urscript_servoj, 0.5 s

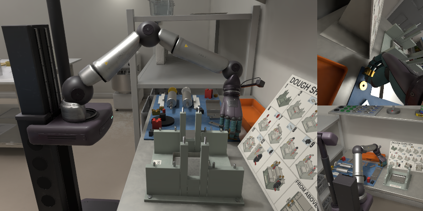R joints -22 56 -29 63 -6 70 101, 655 -17 31, 0 12 -99, -10 -99 -12, 21, tips 16 30 123, 21 66 125, 4 66 124, -12 64 122, -28 64 109. Torso joints 574. Base. Camera 450 -843 439, -9 94 -34, 100 8 -2
servoj([-0.3819, 0.9689, -0.5128, 1.1061, -0.1086, 1.2273, 1.7668])
rq_move(199)
set_thumb([0.016, 0.030, 0.123])
set_index([0.021, 0.066, 0.125])
set_middle([0.004, 0.066, 0.124])
set_ring([-0.012, 0.064, 0.122])
set_little([-0.028, 0.064, 0.109])
set_torso([0.574])
set_base([0.000, 0.000, 0.0000])

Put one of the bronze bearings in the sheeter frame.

servoj([-0.3547, 0.8518, -0.5336, 1.1699, -0.1305, 1.2403, 1.6831])
rq_move(238)
set_thumb([0.016, 0.040, 0.120])
set_index([0.020, 0.059, 0.123])
set_middle([0.004, 0.064, 0.124])
set_ring([-0.013, 0.062, 0.121])
set_little([-0.028, 0.063, 0.109])
set_base([0.000, 0.000, 0.0001])
